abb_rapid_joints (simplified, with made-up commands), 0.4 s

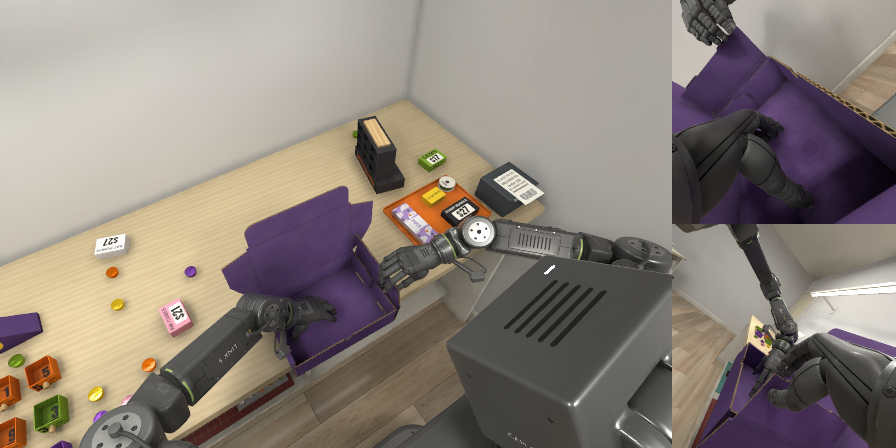R joints 16 68 -32 126 122 -37 -62, 379 -124 138, 12 56 -82, 18 80 57, 26, tips 12 20 104, 18 59 106, 3 58 105, -10 60 102, -23 61 92. L joints 77 39 -102 101 -79 39 137, 441 42 13, 1 -3 -100, 5 100 -3, 81, tips 13 9 103, 18 -89 104, 3 -90 105, -11 -90 102, -23 -88 86. Torso joints 739. Base. Camera 102 182 865, 53 -32 -79, -54 -84 -2
T_ROB_R: MoveAbsJ [15.8,68.4,-31.5,126.3,122.2,-37.4,-62.2], v10, fine, tool0;
T_ROB_R: g_MoveTo 25.9;
T_ROB_R: Set_thumb [12.2,20.1,104.1];
T_ROB_R: Set_index [17.7,58.7,105.7];
T_ROB_R: Set_middle [3.2,58.4,105.0];
T_ROB_R: Set_ring [-10.1,59.6,101.7];
T_ROB_R: Set_little [-23.1,61.0,91.9];
T_ROB_L: MoveAbsJ [76.7,38.8,-102.4,100.8,-78.7,39.4,136.7], v10, fine, tool0;
T_ROB_L: g_MoveTo 80.6;
T_ROB_L: Set_thumb [12.8,9.4,102.9];
T_ROB_L: Set_index [17.9,-89.3,104.2];
T_ROB_L: Set_middle [3.4,-89.7,105.2];
T_ROB_L: Set_ring [-10.5,-89.9,102.5];
T_ROB_L: Set_little [-23.3,-87.8,85.7];
Set_torso [738.9];
Set_base [0.0,0.0,0.0];

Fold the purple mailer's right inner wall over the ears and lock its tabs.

T_ROB_R: MoveAbsJ [23.4,62.6,-40.8,127.1,110.5,-33.9,-52.2], v100, fine, tool0;
T_ROB_R: g_MoveTo 23.6;
T_ROB_R: Set_thumb [12.3,21.6,103.8];
T_ROB_R: Set_index [17.6,58.7,105.9];
T_ROB_R: Set_middle [3.2,58.5,105.0];
T_ROB_R: Set_little [-23.1,60.8,91.9];
T_ROB_L: MoveAbsJ [76.7,36.8,-104.1,99.1,-80.2,40.4,138.5], v20, fine, tool0;
T_ROB_L: Set_thumb [13.0,5.8,103.2];
T_ROB_L: Set_index [17.8,-89.3,104.5];
T_ROB_L: Set_middle [1.6,-91.1,106.9];
T_ROB_L: Set_little [-23.3,-88.2,86.1];
Set_torso [737.5];
Set_base [-0.1,0.0,0.0];
